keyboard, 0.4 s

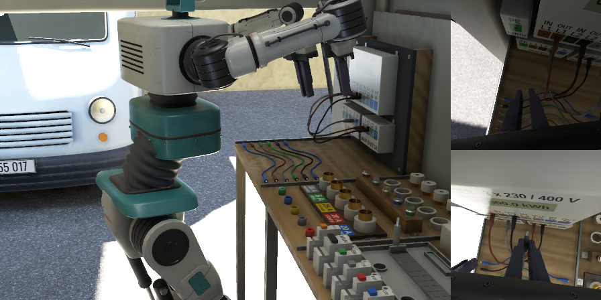R 358 317 1644, 25 94 22, 15 18 -97, 10. L 264 349 1776, 23 97 6, 47 -6 -88, 14. Base. Camera 540, 0 29 96, 100 1 0

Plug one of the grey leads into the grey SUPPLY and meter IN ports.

R> d19 f18 w13 x10 L> a20 f41 w24 i2 q12 j2
